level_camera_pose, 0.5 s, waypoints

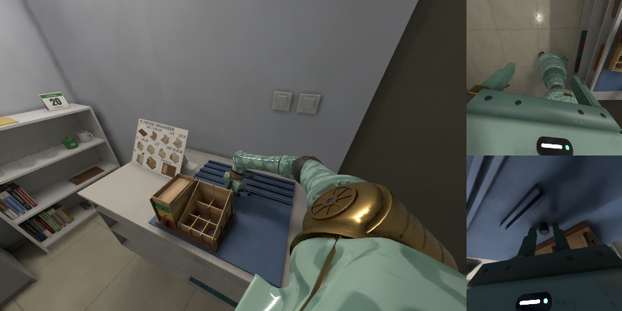R -27 588 522, -32 92 -24, 60 0 -80, 32. L -410 202 -42, 0 100 0, 62 0 78, 110. Base. Head -51 33. Camera 615, 0 54 84, 100 0 0
R493647381468592476560500420032 L397550239500600500562500578110 B500500500 E500500

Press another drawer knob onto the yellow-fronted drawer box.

R493647381468592476560500420000
